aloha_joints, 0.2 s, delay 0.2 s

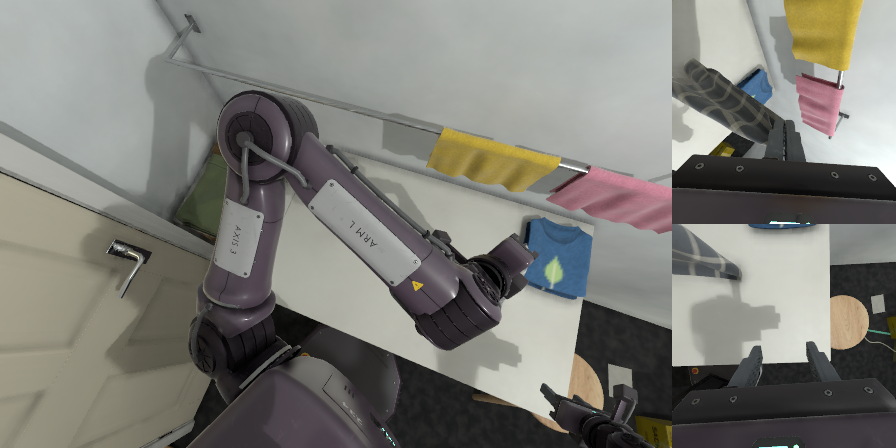R joints 120 76 -137 119 -54 -6 101, 444 -310 182, 26 14 -96, 46 -89 0, 56. L joints 131 21 -107 122 -68 -20 96, 515 1 430, 77 -15 -62, 62 0 78, 2. Torso joints 817. Base. Camera 229 97 988, 16 29 -94, 73 -68 -9
[2.288, 0.373, -1.863, 2.124, -1.189, -0.355, 1.682, 0.02, 2.097, 1.320, -2.398, 2.074, -0.939, -0.105, 1.762, 0.51, 0.817, 0.000, 0.000, 0.000]

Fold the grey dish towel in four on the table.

[2.276, 0.368, -1.867, 2.128, -1.190, -0.372, 1.688, 0.00, 1.983, 1.271, -2.432, 2.023, -0.800, -0.147, 1.730, 0.51, 0.858, 0.000, 0.000, 0.000]
